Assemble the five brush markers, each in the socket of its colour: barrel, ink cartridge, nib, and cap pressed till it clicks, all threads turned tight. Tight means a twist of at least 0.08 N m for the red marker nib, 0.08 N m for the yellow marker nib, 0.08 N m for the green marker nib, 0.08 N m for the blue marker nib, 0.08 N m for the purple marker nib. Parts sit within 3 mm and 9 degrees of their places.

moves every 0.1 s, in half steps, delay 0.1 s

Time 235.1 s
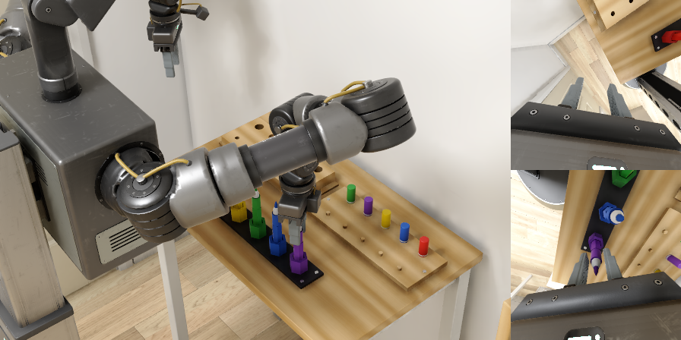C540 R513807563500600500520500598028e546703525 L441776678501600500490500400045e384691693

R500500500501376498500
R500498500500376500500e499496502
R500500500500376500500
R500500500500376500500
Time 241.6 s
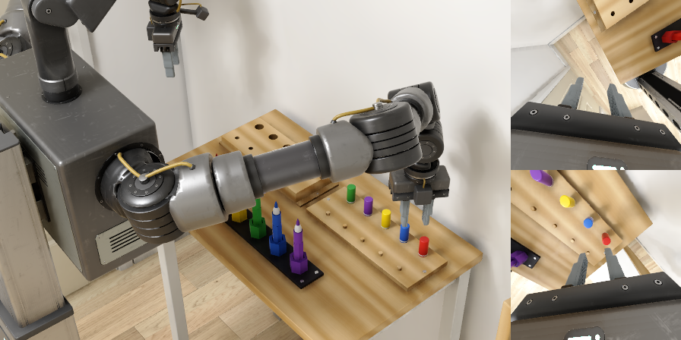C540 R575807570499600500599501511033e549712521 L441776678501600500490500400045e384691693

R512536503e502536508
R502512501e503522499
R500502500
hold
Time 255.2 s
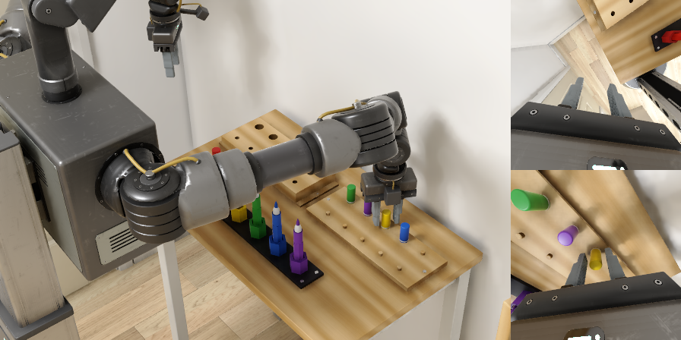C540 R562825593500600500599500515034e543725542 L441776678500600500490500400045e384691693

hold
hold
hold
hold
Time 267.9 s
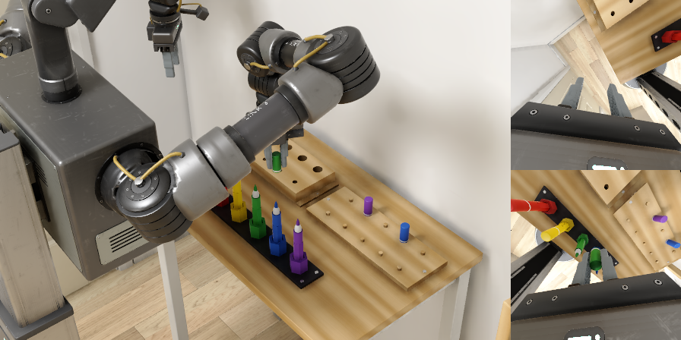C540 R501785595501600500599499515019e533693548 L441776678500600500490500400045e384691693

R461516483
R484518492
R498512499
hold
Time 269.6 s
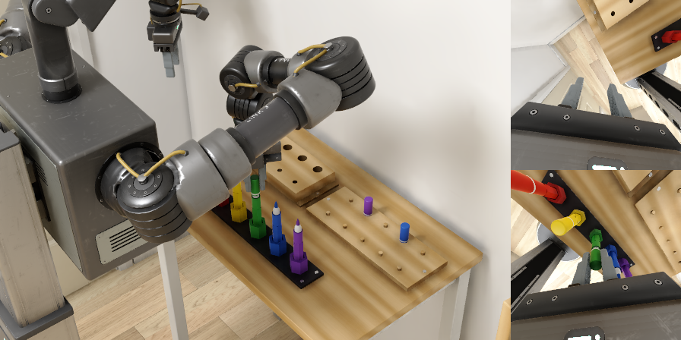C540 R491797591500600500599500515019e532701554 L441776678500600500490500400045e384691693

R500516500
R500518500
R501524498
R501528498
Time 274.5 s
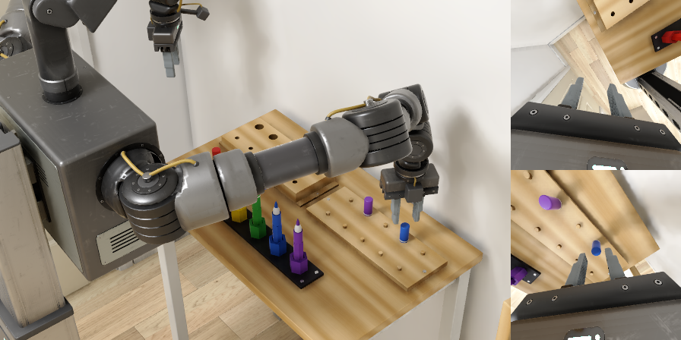C540 R571814582499600500599501515034e546717532 L442776678500600500490500400045e384691693

R499500502
R500500500
hold
hold
hold
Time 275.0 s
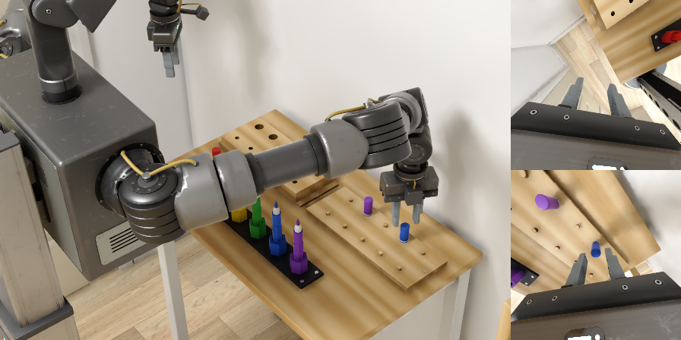C540 R571815582500600500599500515034e546718532 L441776678500600500490500400045e384691693

R500506500
R500516500
R498534499
R498546499
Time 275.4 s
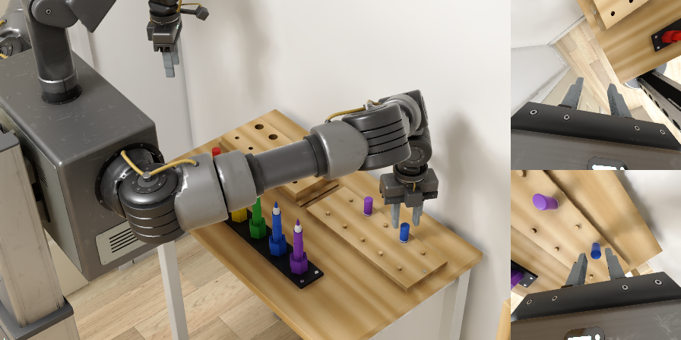C540 R571818582500600500599500515034e546719532 L441776678501600500490500400045e384691693

R501542498
R501528498
R500512500
hold
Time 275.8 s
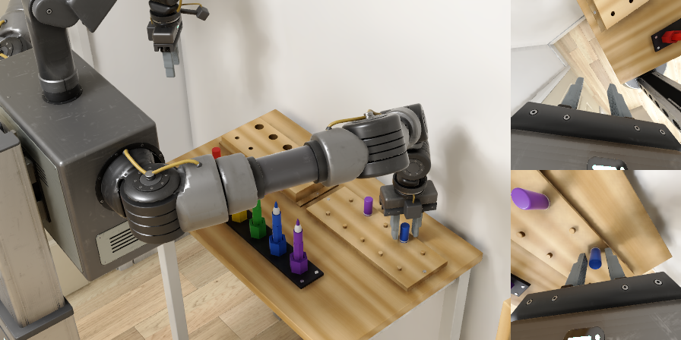C540 R571825582500600500599500515034e546725533 L441776678500600500490500400045e384691693

hold
R500498500500500500475
hold
R500500500
hold
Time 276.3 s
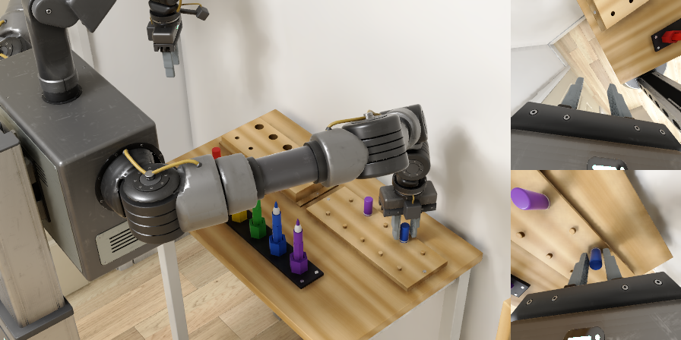C540 R571825582500600500599500515020e546725533 L441776678500600500490500400045e384691693

R498498499
R500490500
R500474500
R493442500
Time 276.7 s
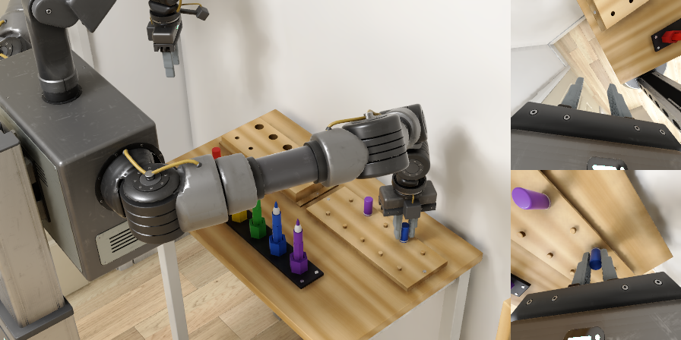C540 R571824582500600500599500515019e546724533 L441776678500600500490500400045e384691693

R484412500
R463400496
R440404494
R425408492
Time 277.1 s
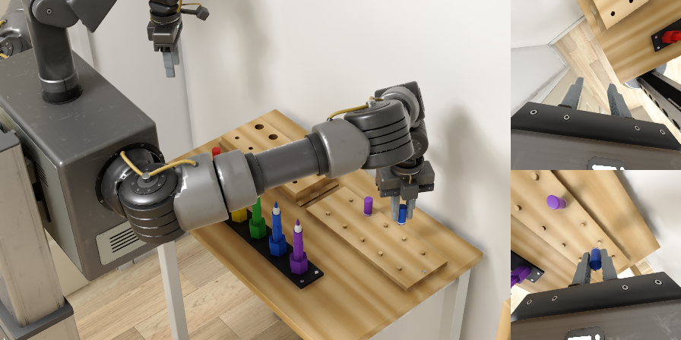C540 R567809582500600501599500515019e547714529 L441776678500600500490500400045e384691693

R417414494
R410422494e490440482
R404434493e483432494
R393456491e483446501
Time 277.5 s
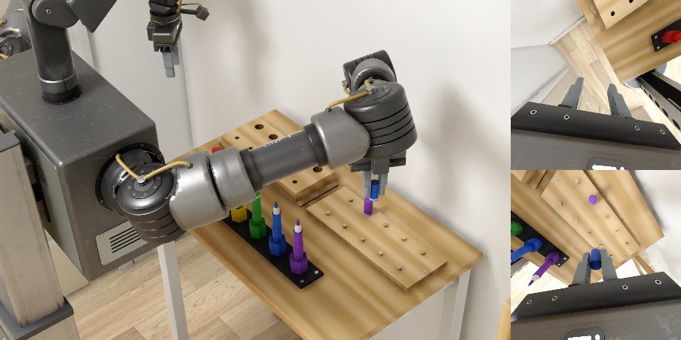C540 R551791581501600501599499515019e546702523 L441776678500600500490500400045e384691693

R386482491e488472509
R383496492
R383500492
R383502492
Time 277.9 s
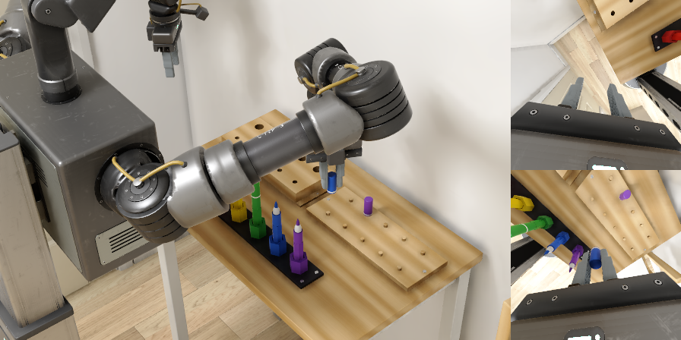C540 R528785579501600500599499515019e543694524 L441776678500600500490500400045e384691693

R388502492
R410506494
R437512496499498502500e486498538
R469516497
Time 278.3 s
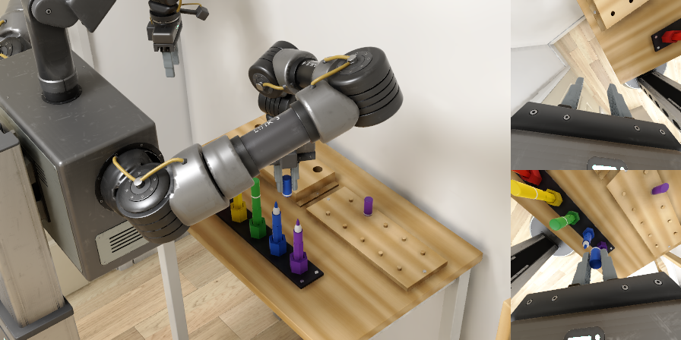C540 R506786577501600500599499515019e540693532 L441776678501600500490500400045e384691693

R489516498499500502500
R498510499
hold
hold
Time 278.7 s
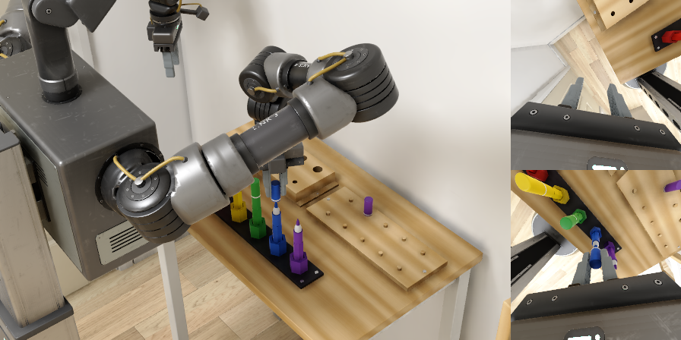C540 R502788577500600500599500516019e539694535 L441776678500600500490500400045e384691693

hold
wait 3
R499504502
R499508502
R501520503
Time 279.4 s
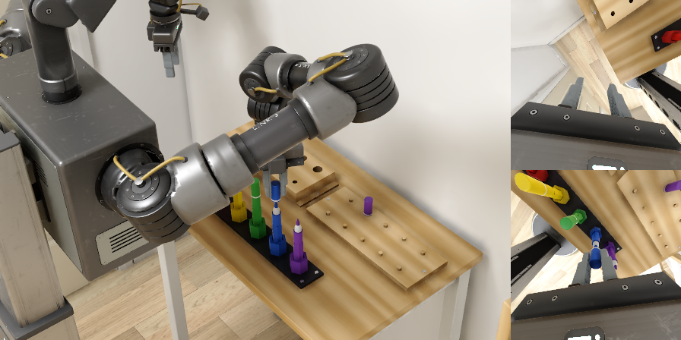C540 R502789577500600500599500516019e540694536 L441776678500600500490500400045e384691693

R502532501
R500538500
R498536499
R500528500
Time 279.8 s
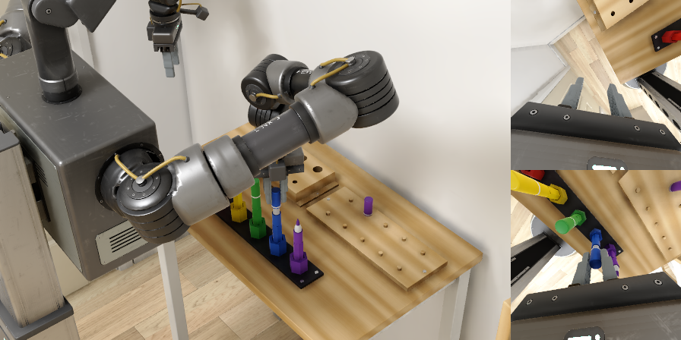C540 R502794577500600500599500516019e540699538 L441776678500600500490500400045e384691693

R500522500
R500516500
R500522500
R500530500
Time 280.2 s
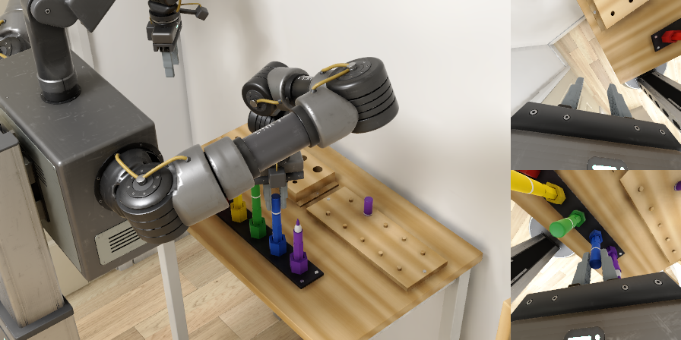C540 R502798577500600500599500516019e541702539 L441776678501600500490500400045e384691693

R500534500
R500532500
R501526498
hold
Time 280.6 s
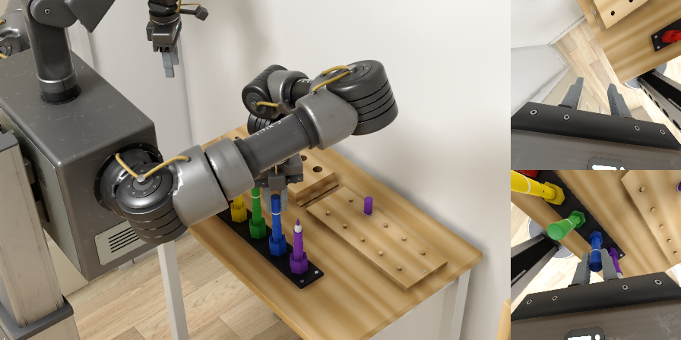C540 R502800578500600500599500516020e541704539 L441776678501600500490500400045e384691693

hold
R501512498
R501504498
R501490498
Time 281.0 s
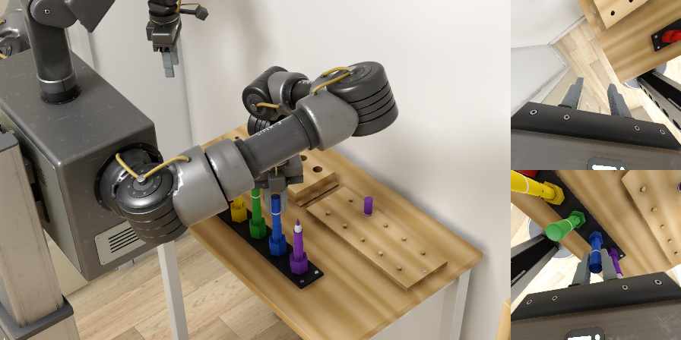C540 R502801578500600500599500516019e541705539 L441776678501600500490500400045e384691693

R501476498
R499470497
R499478497e495476497
R499490497
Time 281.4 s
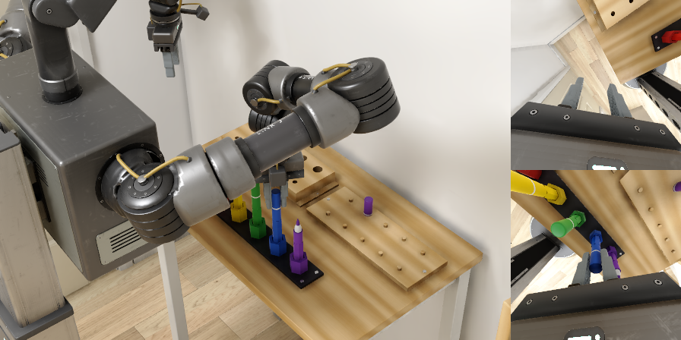C540 R502796577500600500599500516019e541702538 L441776678500600500490500400045e384691693

hold
hold
hold
hold
R500510500
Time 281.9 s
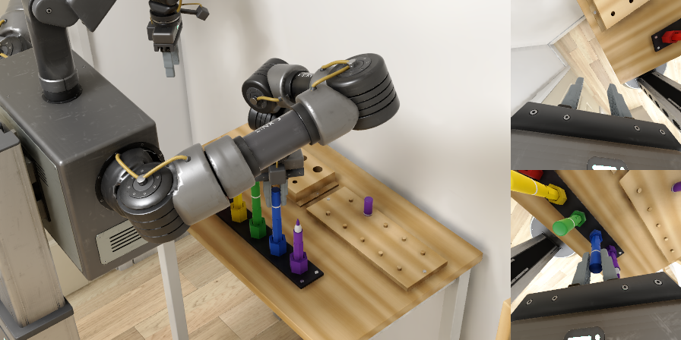C540 R502796577500600500599500516019e541700538 L441776678500600500490500400045e384691693

R500520500
R501526498
R499524497500500500515
R499516497
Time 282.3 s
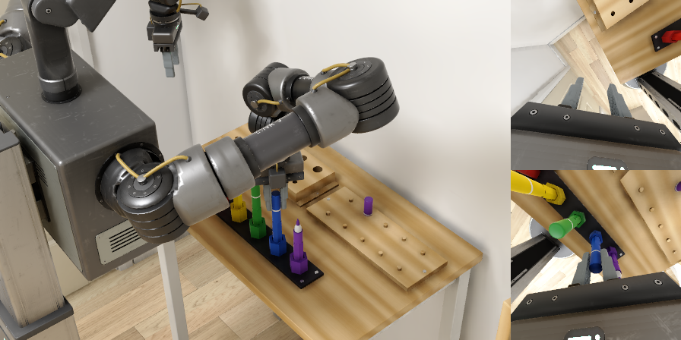C540 R502799578500600500599500516019e541703539 L441776678500600500490500400045e384691693

hold
hold
hold
hold
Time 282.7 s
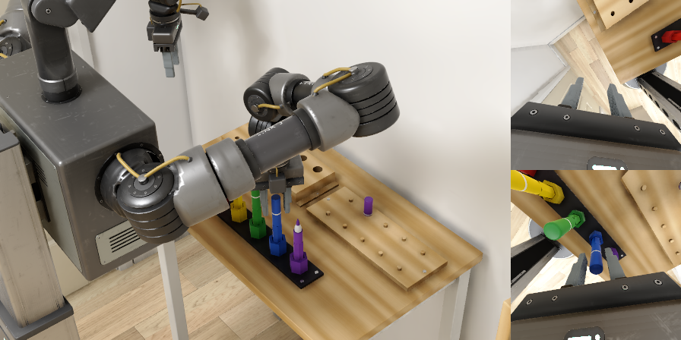C540 R502801577500600500599500516034e541705539 L441776678501600500490500400045e384691693

R500498500
R500488500
R500474500
R500446500
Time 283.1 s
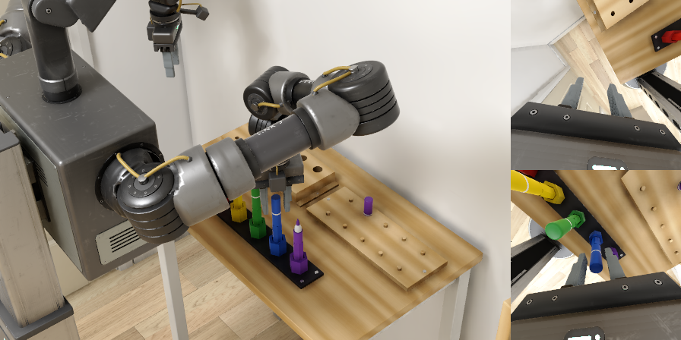C540 R502799577500600500599500516034e541704539 L441776678500600500490500400045e384691693

R502426501
R510434506
R525456513
R553482528e499486486
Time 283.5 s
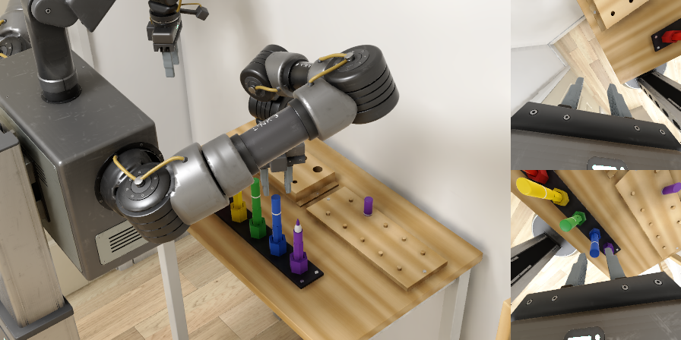C540 R504787578500600500599500516034e540695535 L441776678501600500490500400045e384691693

R580494542e502498492
R596500549e503506499
R601506553e502512508
R601522553e500522519
